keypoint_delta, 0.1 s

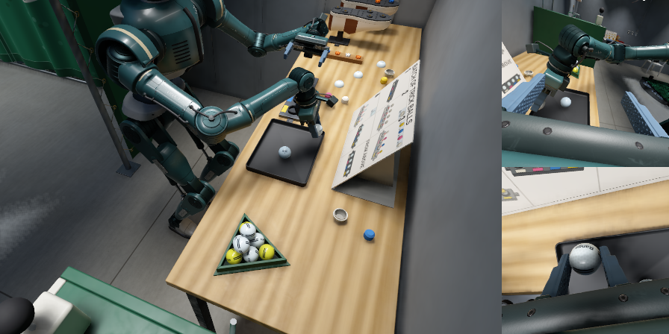R 223 711 807, 36 93 0, -30 12 -95, 41. L 177 545 978, -38 7 -92, -93 -3 37, 110. Base. Camera 794, 0 75 67, 100 0 0

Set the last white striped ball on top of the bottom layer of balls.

R484468464496503493498500502 L500500500 B500500500
